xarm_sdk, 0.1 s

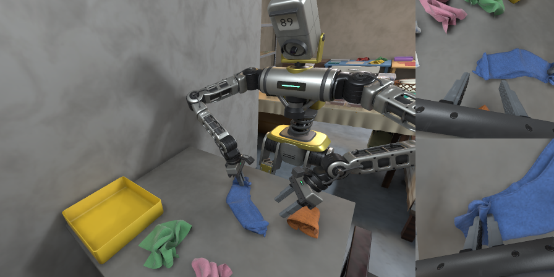R 330 -92 21, -15 22 -96, 95 32 -7, 11. L 446 142 114, 43 -52 -74, -77 -64 0, 56. Base. Camera 943 330 637, -63 -63 -45, -68 73 -8
right.set_servo_cartesian([329.6, -92.3, 21.1, -175.6, -15.1, 107.4])
right.set_gripper_position(84)
left.set_servo_cartesian([446.0, 142.4, 114.4, 179.7, -42.1, -50.1])
left.set_gripper_position(430)
base.move(0.0, 0.0, 0.0)

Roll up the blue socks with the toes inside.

right.set_servo_cartesian([329.6, -92.3, 19.6, -175.6, -15.1, 107.4])
right.set_gripper_position(61)
left.set_servo_cartesian([446.2, 142.3, 114.3, 179.7, -42.1, -50.1])
